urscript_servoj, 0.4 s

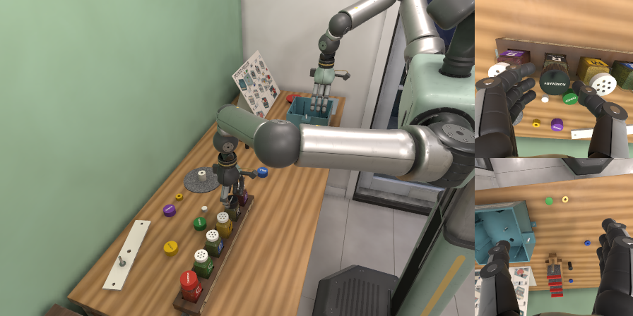R joints -18 128 23 131 -64 26 61, 400 -336 269, 1 0 -100, 0 100 0, 126, tips 0 -75 145, 23 74 147, 0 74 147, -23 74 147. L joints 100 26 -113 81 -73 12 57, 603 182 123, -1 0 -100, -4 100 0, 53, tips 0 36 145, 23 -34 147, 0 -35 147, -23 -34 147. Torso joints 787. Base. Camera 265 858 859, 33 -73 -60, -93 -37 -5
servoj([-0.3226, 2.2422, 0.4065, 2.2827, -1.1238, 0.4543, 1.0680]) # right
rq_move(0) # right
set_thumb([0.000, -0.075, 0.145]) # right
set_index([0.023, 0.074, 0.147]) # right
set_middle([0.000, 0.074, 0.147]) # right
set_ring([-0.023, 0.074, 0.147]) # right
servoj([1.7485, 0.4584, -1.9724, 1.4072, -1.2796, 0.2095, 0.9909]) # left
rq_move(147) # left
set_thumb([0.000, 0.036, 0.145]) # left
set_index([0.023, -0.034, 0.147]) # left
set_middle([0.000, -0.035, 0.147]) # left
set_ring([-0.023, -0.034, 0.147]) # left
set_torso([0.787])
set_base([0.000, 0.000, 0.0000])

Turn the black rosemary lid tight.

servoj([1.7344, 0.4587, -1.9610, 1.3998, -1.2863, 0.2005, 1.0596]) # left
rq_move(148) # left
set_thumb([0.000, 0.037, 0.145]) # left
set_index([0.023, -0.035, 0.147]) # left
set_ring([-0.023, -0.035, 0.146]) # left
set_base([0.000, 0.000, -0.0002])
